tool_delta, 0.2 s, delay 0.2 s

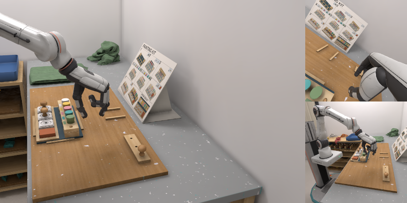R -201 483 993, -1 100 1, 93 1 36, 24, tips 21 35 176, 21 99 178, 9 62 105, -14 57 94, -30 56 85. Base. Camera 1416, 2 40 92, 100 -4 0

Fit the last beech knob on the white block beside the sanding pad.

R421561499499499501499t500500500i500500499m500500500r500500500l500500500 B500500500
